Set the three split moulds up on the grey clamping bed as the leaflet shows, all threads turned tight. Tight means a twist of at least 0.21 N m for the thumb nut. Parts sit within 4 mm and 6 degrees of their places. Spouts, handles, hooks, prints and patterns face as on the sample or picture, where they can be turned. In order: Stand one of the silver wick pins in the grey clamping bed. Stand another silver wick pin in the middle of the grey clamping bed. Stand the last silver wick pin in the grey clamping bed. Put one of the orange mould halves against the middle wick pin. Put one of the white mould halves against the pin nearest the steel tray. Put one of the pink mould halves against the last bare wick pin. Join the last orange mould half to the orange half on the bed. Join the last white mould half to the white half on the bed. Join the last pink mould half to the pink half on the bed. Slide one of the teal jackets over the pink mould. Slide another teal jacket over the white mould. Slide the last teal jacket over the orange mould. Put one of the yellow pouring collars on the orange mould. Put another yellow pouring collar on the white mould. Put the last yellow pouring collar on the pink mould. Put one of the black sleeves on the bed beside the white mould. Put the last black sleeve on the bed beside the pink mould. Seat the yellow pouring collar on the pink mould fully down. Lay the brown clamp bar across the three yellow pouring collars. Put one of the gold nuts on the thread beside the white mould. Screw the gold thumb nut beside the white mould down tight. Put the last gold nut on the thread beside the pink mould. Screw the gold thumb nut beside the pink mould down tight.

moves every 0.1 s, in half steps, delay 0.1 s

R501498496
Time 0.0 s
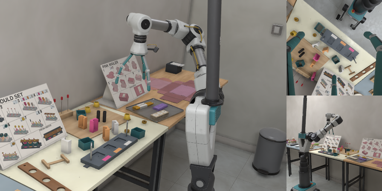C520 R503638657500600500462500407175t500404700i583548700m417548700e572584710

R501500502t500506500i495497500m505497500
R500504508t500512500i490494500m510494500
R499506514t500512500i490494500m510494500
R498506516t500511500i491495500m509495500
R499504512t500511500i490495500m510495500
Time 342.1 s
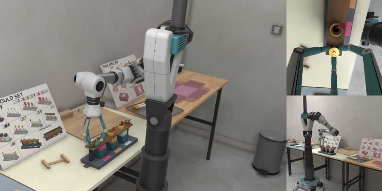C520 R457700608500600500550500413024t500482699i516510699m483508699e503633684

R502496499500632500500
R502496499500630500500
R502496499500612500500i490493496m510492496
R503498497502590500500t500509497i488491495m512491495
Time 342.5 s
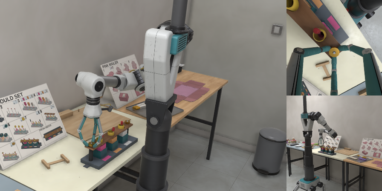C520 R457700608500600500474500403024t500482699i516510699m483509699e510641679

R503496497502554500500t500511497i487490495m514490495
R502496499502526500500i486490494m514489494
R502496499
hold
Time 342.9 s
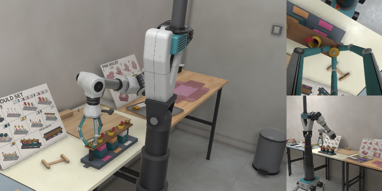C520 R457700608500600500445500416024t500482699i516510699m484509699e513645675

hold
Rt500505498i493495497m507494497
R503494497500496500500t500501500i500500501m501500500
R503494497500478500500t500499500i501500500m499500500
R501496496500454500500t500498500i501501500m499501500
R500498498500426500500t500498500i502501500m499501500
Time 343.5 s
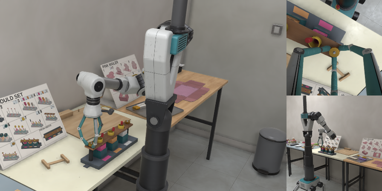C520 R458699608500600500447500415027t500481699i517511700m482510699e513645675

R500498498500406500500t500497500i503501500m498501500
R500498498500388500500t500497500i503501500m498501500
R500498498500376500500
R500498498500370500500t500498500m498501500
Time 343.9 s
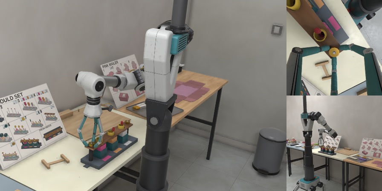C520 R458699608500600500495500400032t500478699i520512699m480511699e508640680

R500498498500368500500i501501500
R502498499500368500500t500498500i502501500m499501500
R503498497500366500500t500499501
R501498496500366500500
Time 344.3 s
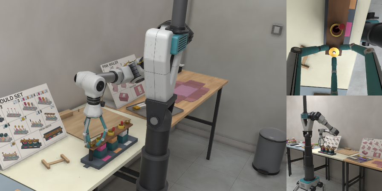C520 R457699608499600500567501425036t500476699i521513699m479512699e502632685

R500498498500366500500
R500498498500368500500
R500498498500368500500
R500498498500368500500
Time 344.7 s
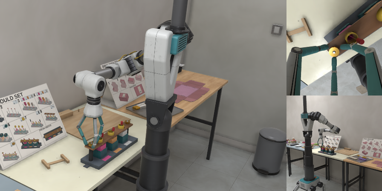C520 R457699608499600500600501496037t500475700i522513699m479512699e496624688

R500498498500366498500
R500498498500366500500e466446513
R500498498500366500500
R500498498500368500500
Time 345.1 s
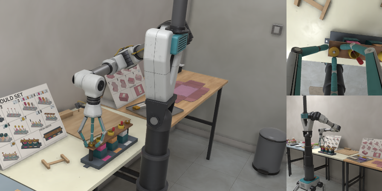C520 R457699608500600500573501568037t500475700i522513699m479512699e490616690

R501498496500368500500
R503498497500368500500
R501498496500366500500
R500498498500366500500
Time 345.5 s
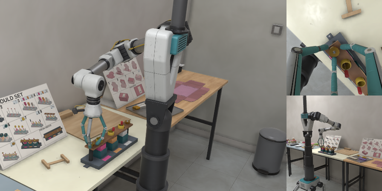C520 R457699608500600500503500600037t500475700i522513699m479512699e484607690

R500498498500366500500
R500498498500368500500
R503498497500368498500
R500498498500368498500
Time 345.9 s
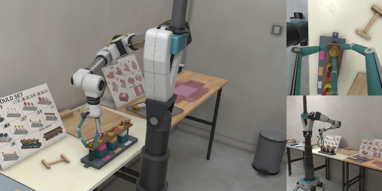C520 R457699608500600499431500572037t500475700i522513699m479512699e480600690

R500498498500370498500
R500498498500386500500
R503498497500410500500
R503498497500446500500
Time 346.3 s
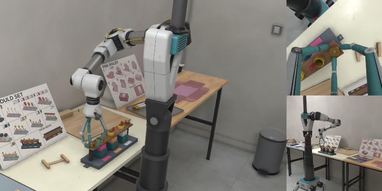C520 R457699608501600500400501505037t500475700i522513699m479512699e475593688

R500498498
hold
hold
R501498496500500500500
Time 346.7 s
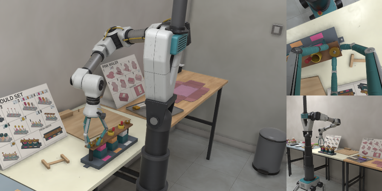C520 R457699608500600500402500481037t500475700i522513699m479512699e474591687

Rt500503500i498499500m502499500
R501500496t500506500i496498500m504498500
R502502499
Rt500505500i496498500m504498500
Ri496498500m503498500
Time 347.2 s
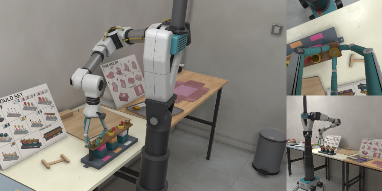C520 R457700608501600500402501481028t500481700i519511699m482511699e474592687

Rt500504499i496497499m504497499
R500500498500504500500t500510497i489493496m512493496
R500500498500520500500t500516494i482489492m519489492
R501500496500544500500t500514495i482489493m518489493
R501500496500572500500
